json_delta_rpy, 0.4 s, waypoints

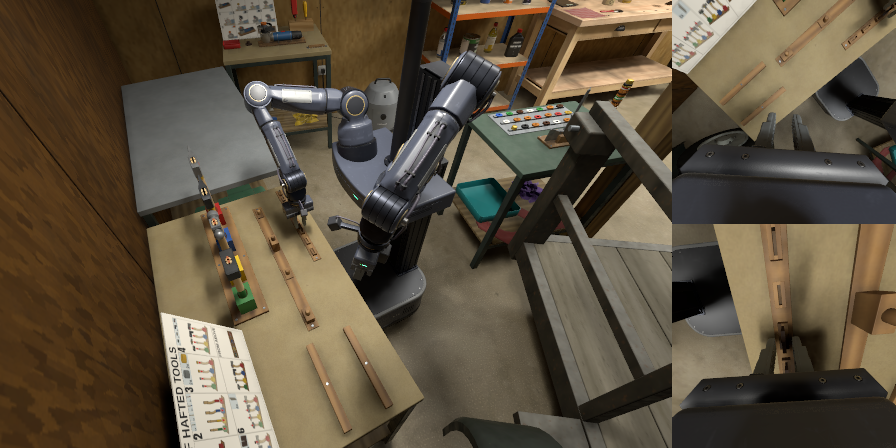R 363 -53 770, 0 0 -100, 100 0 0, 23. L 375 427 1086, 12 -12 -99, -71 -71 0, 23. Base. Camera 622 800 1746, -30 -60 -74, -89 45 -1

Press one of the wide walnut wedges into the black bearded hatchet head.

{"right": {"position": {"x": -0.6, "y": 0.0, "z": -7.4}, "rotation": {"roll": 0.0, "pitch": -0.1, "yaw": 0.0}, "grip": 0.00}, "left": {"position": {"x": 0.1, "y": 0.5, "z": -0.2}, "rotation": {"roll": 0.1, "pitch": 0.1, "yaw": -0.7}}, "base": {"forward": 0.2, "left": 0.0, "turn_left": 0.0}}
